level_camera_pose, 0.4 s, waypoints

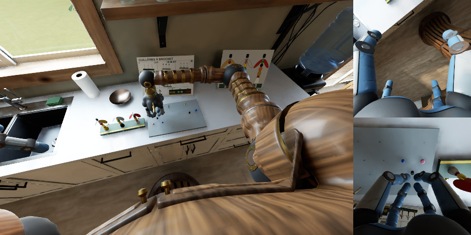R -138 664 466, 0 100 0, -84 0 54, 20, tips 0 -20 179, 20 0 179, 0 19 179, -20 0 179. L -411 264 40, 0 100 0, 90 0 44, 195, tips 0 110 179, 110 0 179, 0 -110 179, -110 0 179. Base. Camera 749, 0 84 54, 100 0 0
R465666366500600500416500554020t500500500i500500500m500500500r500500500 L397566260500600500590500544195t500500500i500500500m500500500r500500500 B500500500

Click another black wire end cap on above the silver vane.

R465677367500600500416500554019
